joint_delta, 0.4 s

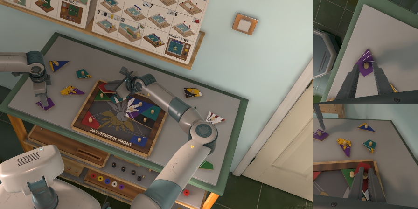R joints 90 21 -98 84 -74 36 -21, 712 105 82, 18 71 -68, 97 -25 0, 12. L joints 113 56 -121 114 97 -75 -5, 542 339 56, 0 0 -100, 85 53 0, 36. Torso joints 599. Base. Camera -192 -312 1451, 54 11 -83, 34 -93 10

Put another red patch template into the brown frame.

R431492610459643699169488 B500500500
